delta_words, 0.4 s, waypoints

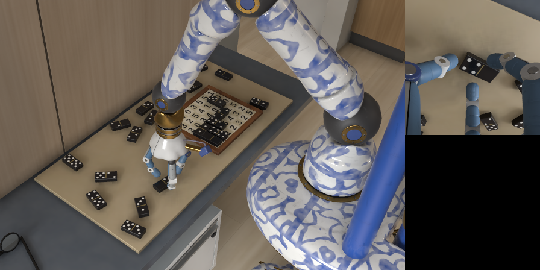R -38 956 886, 0 100 0, -74 0 -68, 42, tips 0 -29 146, 25 15 147, -25 15 146. Base. Camera 995, 3 68 74, 100 -5 0

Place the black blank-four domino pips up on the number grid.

R left 1 down 13 away 1 open 1t500501500i500500500m500499500
